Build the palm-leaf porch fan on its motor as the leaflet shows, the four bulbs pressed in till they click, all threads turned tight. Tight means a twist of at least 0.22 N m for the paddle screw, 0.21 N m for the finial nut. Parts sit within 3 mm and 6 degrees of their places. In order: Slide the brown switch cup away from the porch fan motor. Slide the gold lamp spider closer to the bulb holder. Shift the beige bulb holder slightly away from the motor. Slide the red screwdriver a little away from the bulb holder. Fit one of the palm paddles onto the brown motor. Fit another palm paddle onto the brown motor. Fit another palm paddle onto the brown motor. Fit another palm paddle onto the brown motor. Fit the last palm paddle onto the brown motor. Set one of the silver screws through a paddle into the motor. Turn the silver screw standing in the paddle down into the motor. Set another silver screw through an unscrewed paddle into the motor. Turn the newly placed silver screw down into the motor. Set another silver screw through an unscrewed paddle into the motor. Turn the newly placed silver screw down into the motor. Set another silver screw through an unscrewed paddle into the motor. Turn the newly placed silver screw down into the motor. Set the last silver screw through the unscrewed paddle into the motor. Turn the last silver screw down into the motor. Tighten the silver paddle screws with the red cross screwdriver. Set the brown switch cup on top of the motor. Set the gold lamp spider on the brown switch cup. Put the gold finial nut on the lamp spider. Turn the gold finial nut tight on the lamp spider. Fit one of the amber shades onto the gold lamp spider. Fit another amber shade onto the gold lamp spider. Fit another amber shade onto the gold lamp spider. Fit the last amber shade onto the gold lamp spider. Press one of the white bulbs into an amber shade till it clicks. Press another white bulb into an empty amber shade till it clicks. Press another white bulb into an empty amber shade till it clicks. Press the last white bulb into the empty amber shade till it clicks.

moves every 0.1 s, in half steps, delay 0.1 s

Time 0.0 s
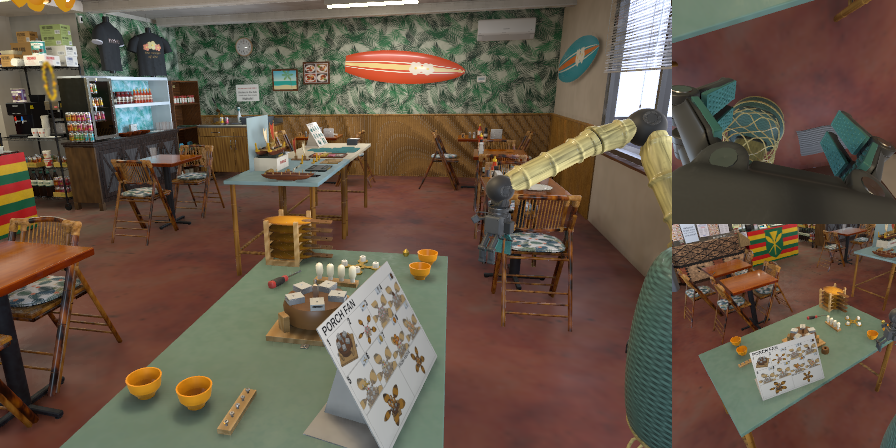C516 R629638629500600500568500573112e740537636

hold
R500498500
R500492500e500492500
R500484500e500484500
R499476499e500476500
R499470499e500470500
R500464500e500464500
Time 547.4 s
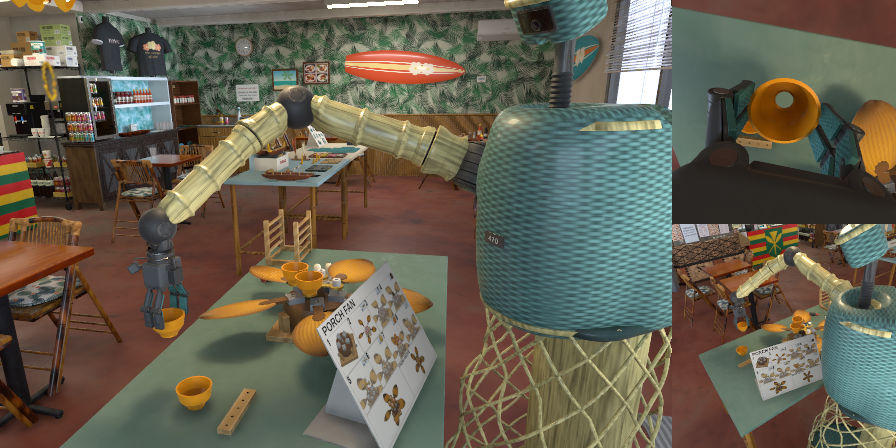C516 R397632534499600499534501594080e476510598

R589458586501490499500e552442603
R591466587501490499500e554450603
R591470587500490497500e559458601
R591472587500490497500e564466601
R592472586503490497500e570472604
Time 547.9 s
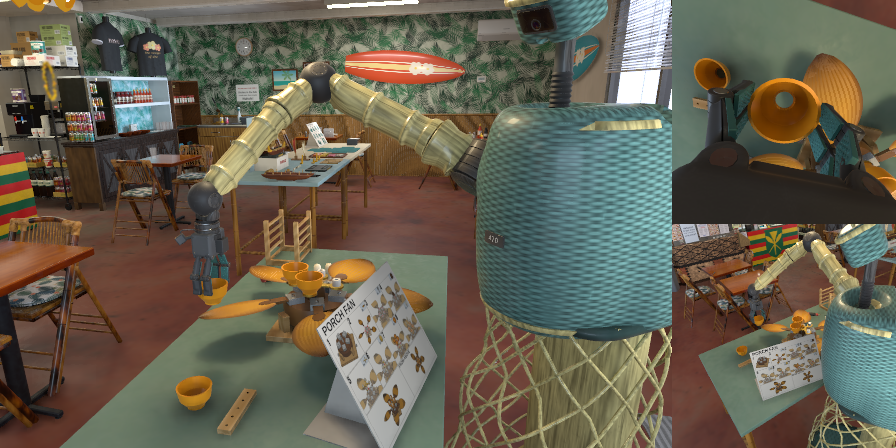C516 R421623558499600498525502597080e493497627

R592470586503490497500e573478601
R592472589501488499500e580482602
R589474586501490499500e584490600
R582474576501492499500e581498589
R576478571503492497500e579504582
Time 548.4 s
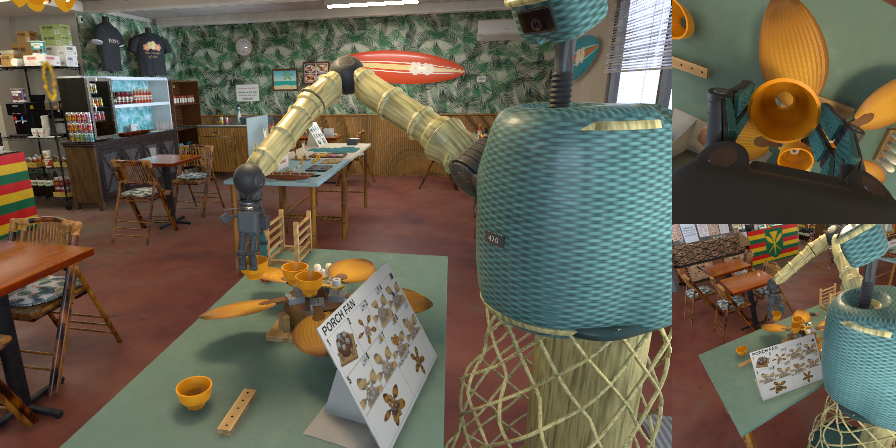C516 R445616581499600499516502599080e515493654

R570480566503492497500e576500568
R569480564503492497500e575470540
R567480563501492499500e572428502
R560484556501494499500e558398461
R551488548503496497500e538382424
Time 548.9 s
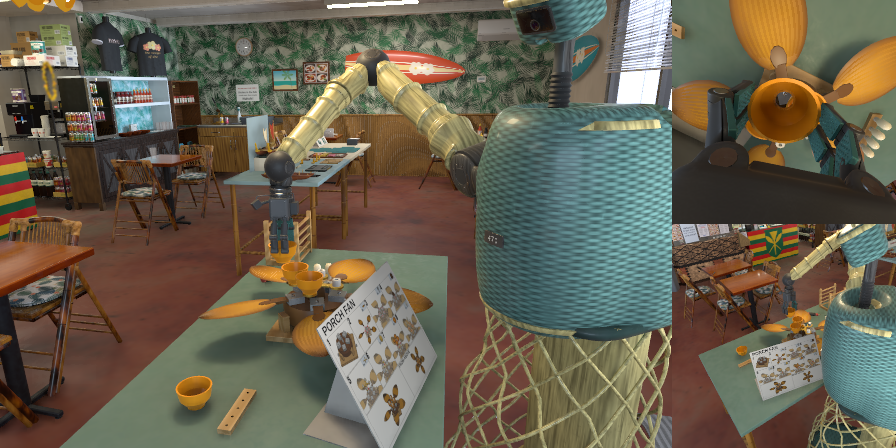C516 R462612598499600498509502600080e535481661

R545492539503496497500e526386404
R542492540503496500500e522404406
R551500551503494500500e521420413
R569514570500490500500e521432421
R572536573500490500500e500454432
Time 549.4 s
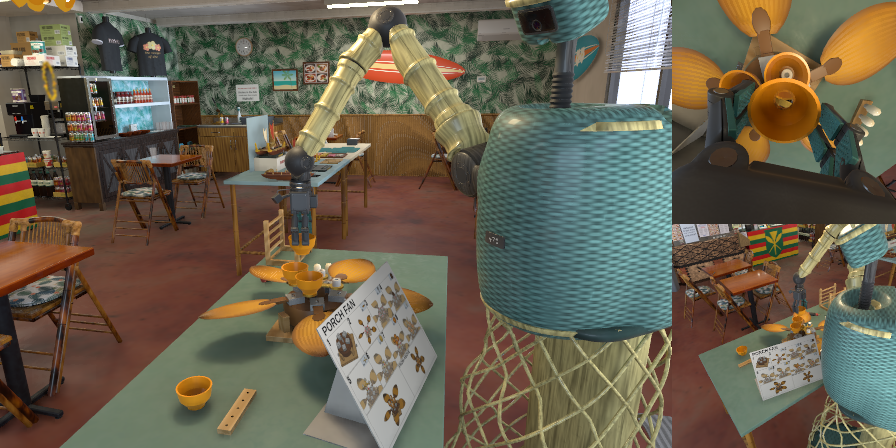C516 R477612612500600499503501600080e542456638

R558558555501492499500e461484439
R534566529501494499500e439512457
R512556511e447522478
R503534506e466516490
R504512501e483506495
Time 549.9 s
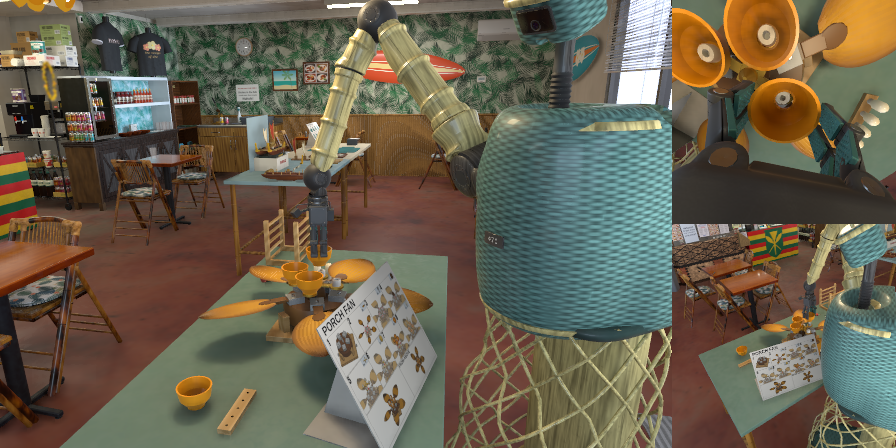C516 R485627620500600499498501600080e531458629

R504500498e494502497
Re499500499
hold
hold
R503506494
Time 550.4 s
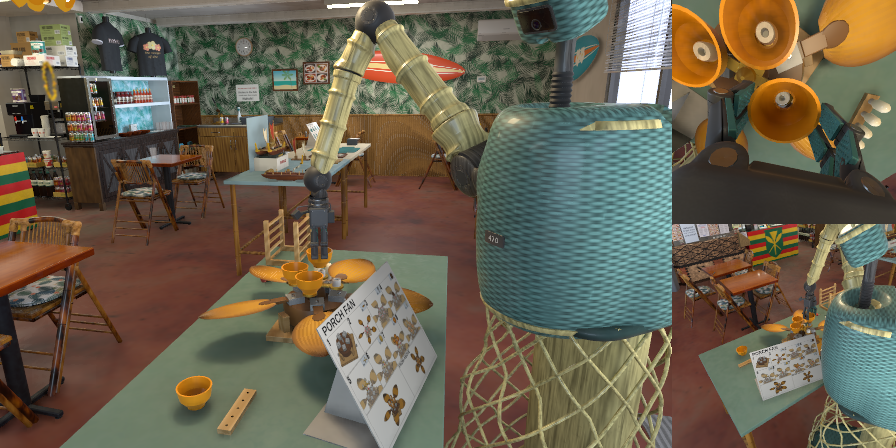C516 R485627620500600499498501600080e530458629

R505514491
R504518493
R501520499
R500522500
R501524499
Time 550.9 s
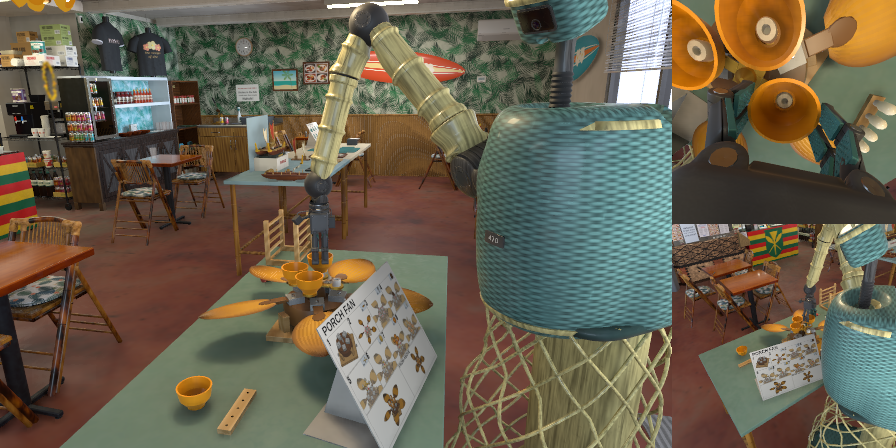C516 R486632619500600499498501600080e524460626

R501520499
R500514497
R501506499
hold
R500502500
